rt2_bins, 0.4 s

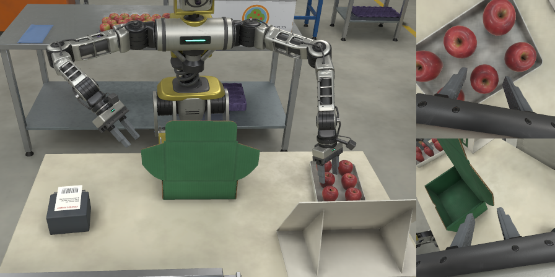R 517 -245 227, 38 61 -70, 85 -53 0, 42. L 551 434 59, 21 15 -97, 56 -83 0, 67. Base. Camera 1730 -169 1062, -81 12 -57, 12 99 3

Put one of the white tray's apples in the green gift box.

0 128 128 128 128 128 128 157 128 129 106 129 127 129 99 128 128 128
